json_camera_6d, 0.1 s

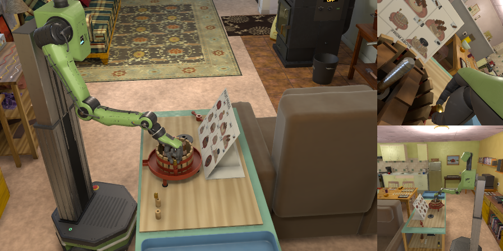R -61 159 1763, 4 95 31, 99 -1 -12, 5, tips 15 33 124, 16 60 125, 7 45 62, -11 43 55. Base. Camera 1292, -1 -82 -57
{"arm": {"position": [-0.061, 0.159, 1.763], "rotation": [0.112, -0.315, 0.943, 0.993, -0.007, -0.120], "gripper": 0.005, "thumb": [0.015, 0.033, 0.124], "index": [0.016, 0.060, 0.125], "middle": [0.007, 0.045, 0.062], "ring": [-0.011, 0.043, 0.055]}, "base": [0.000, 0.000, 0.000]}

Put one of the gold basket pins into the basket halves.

{"arm": {"position": [-0.062, 0.158, 1.763], "rotation": [0.112, -0.315, 0.943, 0.993, -0.005, -0.120], "gripper": 0.006, "thumb": [0.015, 0.032, 0.124], "index": [0.016, 0.062, 0.125], "middle": [0.006, 0.045, 0.063], "ring": [-0.011, 0.043, 0.055]}, "base": [0.000, 0.000, 0.000]}
